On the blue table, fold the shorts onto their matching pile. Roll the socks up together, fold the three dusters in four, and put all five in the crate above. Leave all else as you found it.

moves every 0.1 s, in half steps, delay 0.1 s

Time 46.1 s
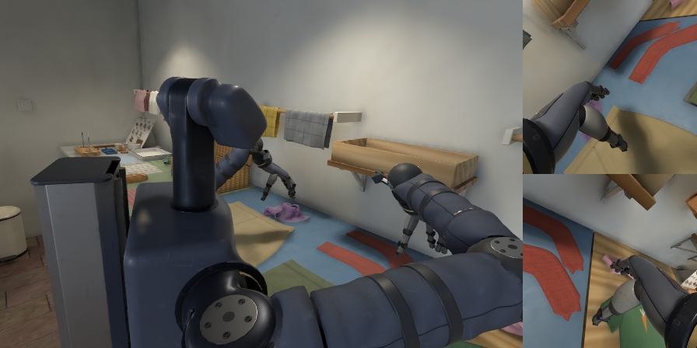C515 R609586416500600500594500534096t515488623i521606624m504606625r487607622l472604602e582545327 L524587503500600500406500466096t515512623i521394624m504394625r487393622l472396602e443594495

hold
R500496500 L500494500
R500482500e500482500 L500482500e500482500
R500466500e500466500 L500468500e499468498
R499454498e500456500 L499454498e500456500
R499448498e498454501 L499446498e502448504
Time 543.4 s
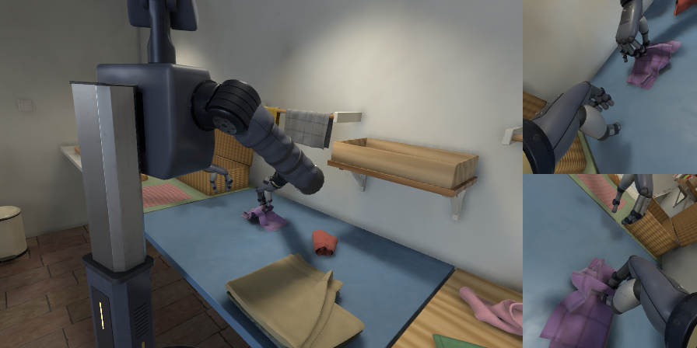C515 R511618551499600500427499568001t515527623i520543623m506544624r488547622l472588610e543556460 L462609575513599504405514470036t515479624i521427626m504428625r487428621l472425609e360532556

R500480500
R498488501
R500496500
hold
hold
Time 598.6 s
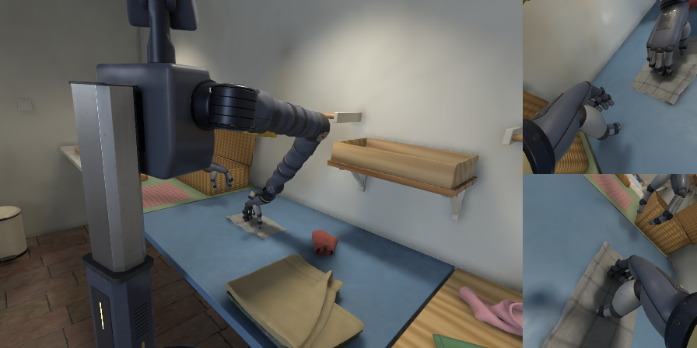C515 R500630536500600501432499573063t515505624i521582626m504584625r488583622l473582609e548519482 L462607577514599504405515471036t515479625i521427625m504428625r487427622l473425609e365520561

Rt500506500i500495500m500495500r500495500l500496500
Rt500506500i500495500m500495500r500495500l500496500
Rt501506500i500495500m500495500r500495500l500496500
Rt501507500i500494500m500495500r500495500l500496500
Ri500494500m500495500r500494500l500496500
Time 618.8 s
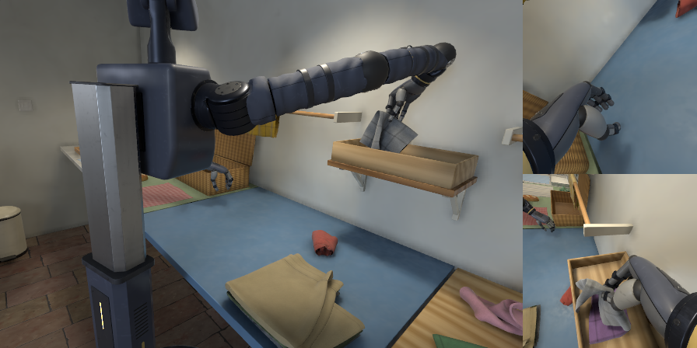C515 R610510495465593490496509599000t515533624i521547624m505547625r487547622l473549609e567480435 L462607577514599504405515471036t515479625i521427625m504428625r487427622l473425609e365520561

R500494496501510508500
R500496496500508506500
R501498497500506504500
R499498498
hold
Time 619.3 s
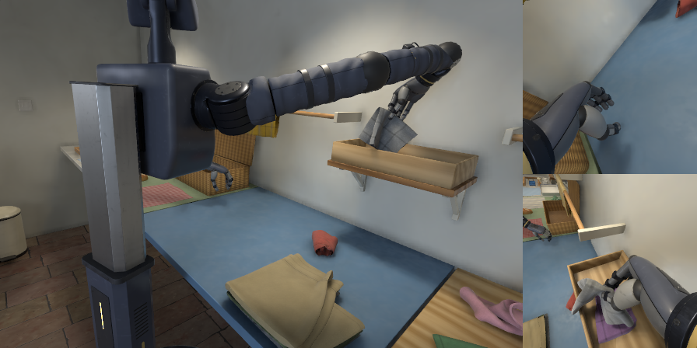C515 R610508494458590493504509600000t515533624i521547624m505547625r487547622l473549609e567481433 L462607577514599504405515471036t515479625i521427625m504428625r487427622l473425609e365520561

hold
hold
hold
hold
hold
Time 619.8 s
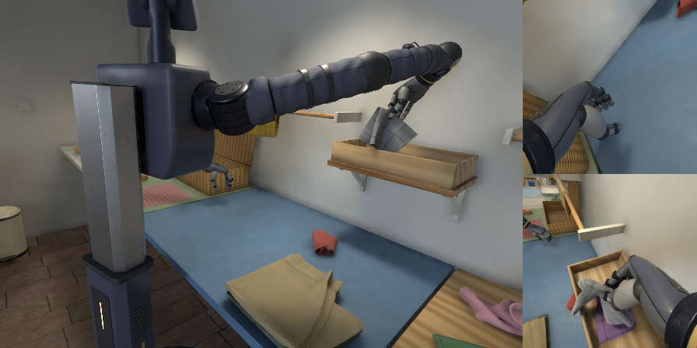C515 R610508494458590493504509600000t515533624i521547624m505547625r487547622l473549609e567480433 L462607577514599504405515471036t515479625i521427625m504428625r487427622l473425609e365520561

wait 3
R498498505503496501500
R495496513504492498500
R491496521507488497500
R487494527509484496500
R485494530510482494500
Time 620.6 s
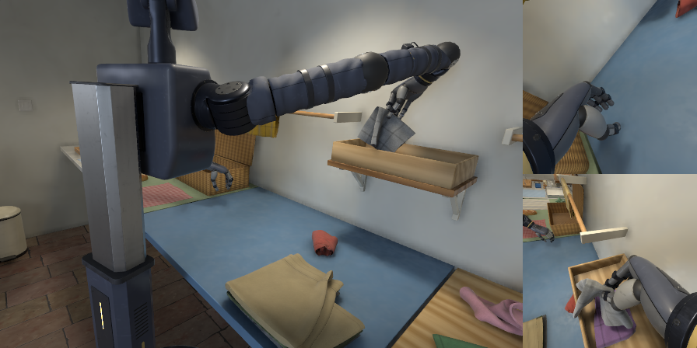C515 R609507497459591494496505600000t515533624i521547624m505547625r487547622l473549609e567481437 L462607577514599504405515471036t515479625i521427625m504428625r487427622l473425609e365520561

R482494536512480493500
R482498536513480495500
R482500536513480495500
R484502535515480494500
R482506536516482496500
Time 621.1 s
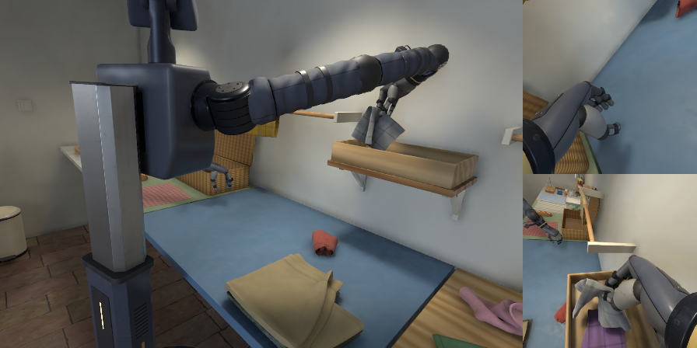C515 R604507507466594498478494597000t515533624i521547624m505547625r487547622l473549609e566482444 L462607577514599504405515471036t515479625i521427625m504428625r487427622l473425609e365520561

R482508534516482496500
R482510534515482494500
R483510533515484494500
R486508528512486497500
R489506520508490499500
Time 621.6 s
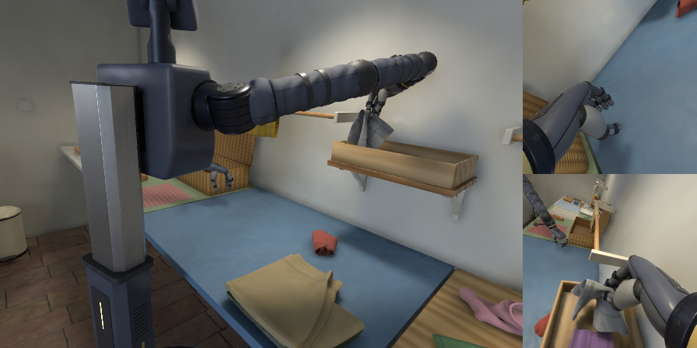C515 R600509516470595506461482590000t515533624i521547624m505547625r487547622l473549609e565484448 L462607577514599504405515471036t515479625i521427625m504428625r487427622l473425609e365520561

R493504514506494498500
R496502506504496498500
hold
hold
hold
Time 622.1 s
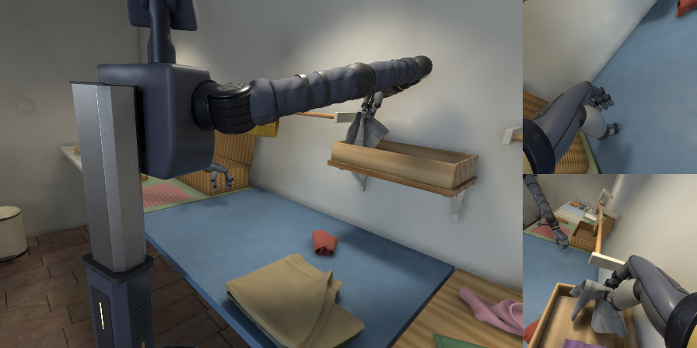C515 R598510519471595508457479588000t515533624i521547624m505547625r487547622l473549609e565485449 L462607577514599504405515471036t515479625i521427625m504428625r487427622l473425609e365520561

hold
hold
hold
hold
hold
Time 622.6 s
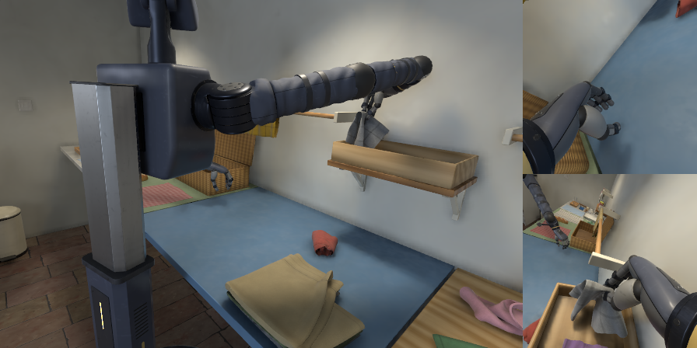C515 R598510519471595508457479588000t515533624i521547624m505547625r487547622l473549609e565485449 L462607577514599504405515471036t515479625i521427625m504428625r487427622l473425609e365520561

hold
hold
hold
R499504498500498500500
R497508499500496500500
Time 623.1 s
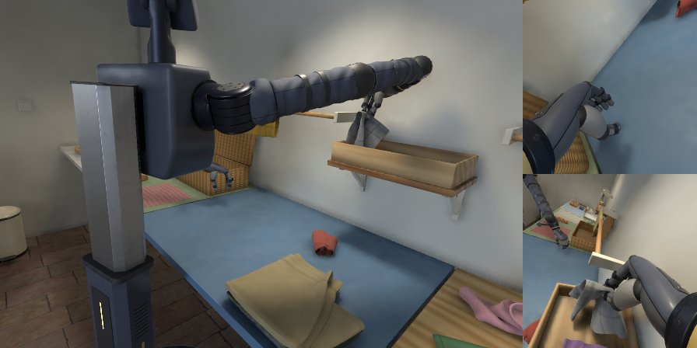C515 R598510519471595508457479588000t515533624i521547624m505547625r487547622l473549609e565485449 L462607577514599504405515471036t515479625i521427625m504428625r487427622l473425609e365520561

R496514500503492501500
R496520500504488500500
R498524494504486500500
R501524487504484500500
R505518481504490500500
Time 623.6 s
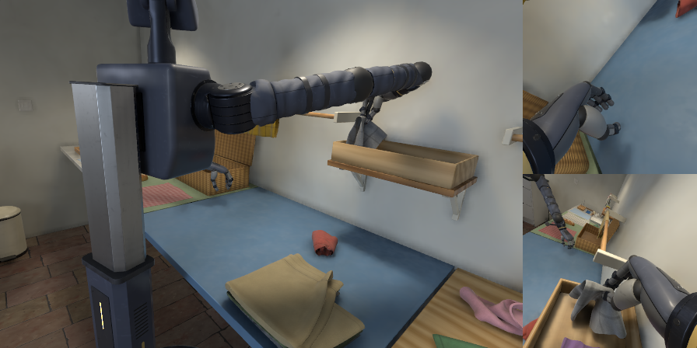C515 R598515518470595508450477583000t515533624i521547624m505547625r487547622l473549609e565488452 L462607577514599504405515471036t515479625i521427625m504428625r487427622l473425609e365520561

R510514476504496500500
R514510472504500500500
R514508472504500500500
R513506475504500500500
R515506474504502498500
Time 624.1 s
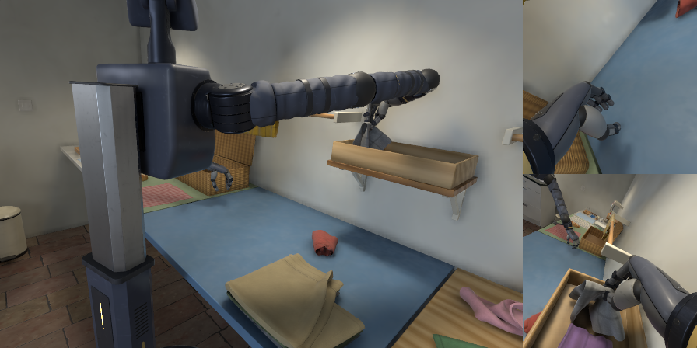C515 R601518511469594511446473580000t515533624i521547624m505547625r487547622l473549609e567491448 L462607577514599504405515471036t515479625i521427625m504428625r487427622l473425609e365520561

R516506476504502498500
R515504474504502498500
R516506476506502498500
R516504476505502496500
R514504481503500497500
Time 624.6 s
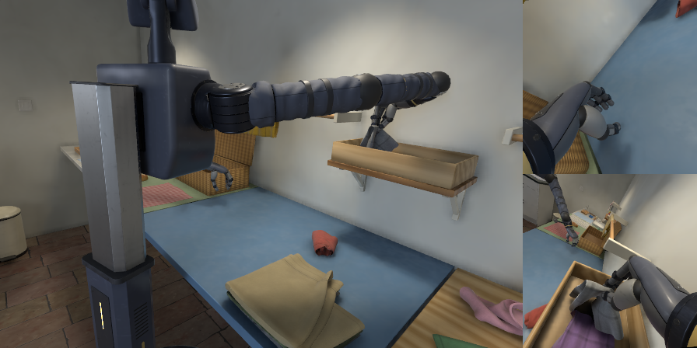C515 R605520505471594516447470579000t515533624i521547624m505547625r487547622l473549609e569492441 L462607577514599504405515471036t515479625i521427625m504428625r487427622l473425609e365520561

R511504485504500498500
R507504491
R506502493
hold
hold
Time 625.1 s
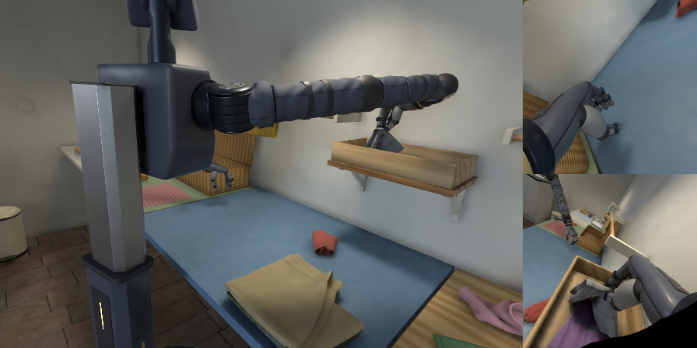C515 R608521502472594518447469579000t515533624i521547624m505547625r487547622l473549609e569493442 L462607577514599504405515471036t515479625i521427625m504428625r487427622l473425609e365520561

hold
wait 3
R497492503499500498500
R494484507498500496500
R492478508497500497500
R491472510496502495500
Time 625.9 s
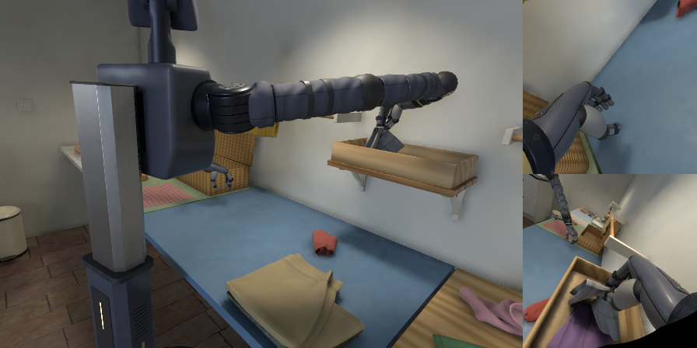C515 R607519503474595517446471579000t515533624i521547624m505547625r487547622l473549609e568491441 L462607577514599504405515471036t515479625i521427625m504428625r487427622l473425609e365520561

R488464514495502493500
R486458512492500492500
R483450511492500492500e489460505
R479444507494500492500
R471438499495500489500
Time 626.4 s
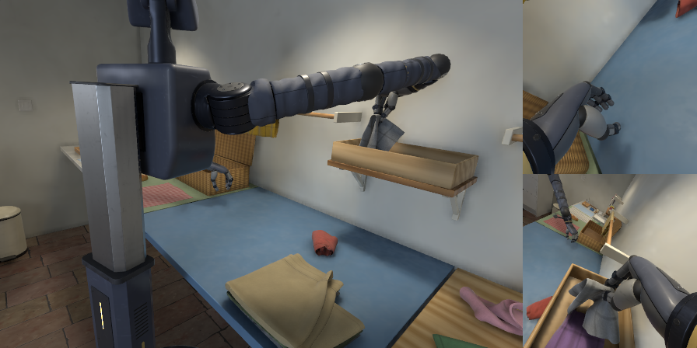C515 R604508506480597511445479581000t515533624i521547624m505547625r487547622l473549609e566482440 L462607577514599504405515471036t515479625i521427625m504428625r487427622l473425609e365520561

R462438488495502489500
R449444478496502491500
R436454471499500492500
R427472470499498492500
R419488473500498494500
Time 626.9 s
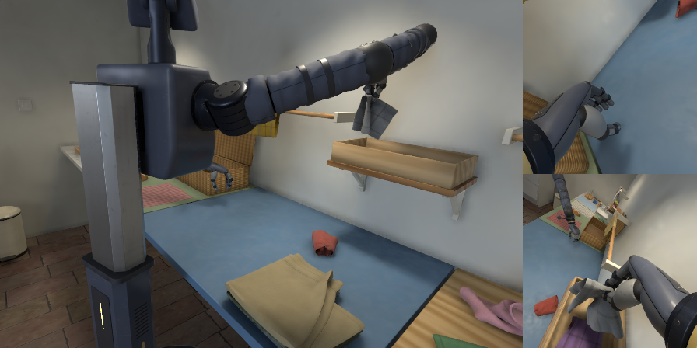C515 R591493501490599508444487582000t515533624i521547624m505547625r487547622l473549609e566476420 L462607577514599504405515471036t515479625i521427625m504428625r487427622l473425609e365520561

R417502478498500494500
R417512483498500496500
R416522492499498498500
R418530502497496499500
R424536515494496502500e498502490
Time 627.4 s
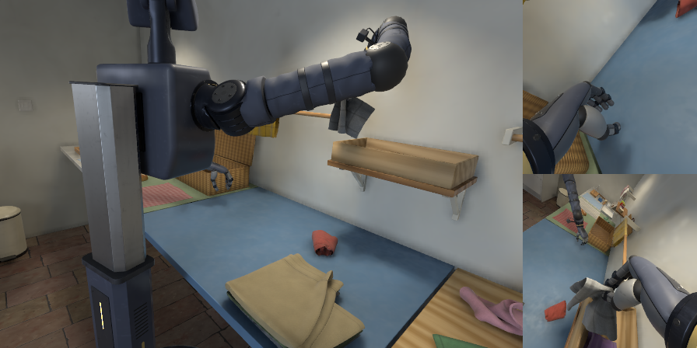C515 R568496496495600507443492582000t515533624i521547624m505547625r487547622l473549609e565481406 L462607577514599504405515471036t515479625i521427625m504428625r487427622l473425609e365520561

R428540524493496505500
R435546532493496505500
R441552536494496502500
R445554538495498504500
R449556539495498504500
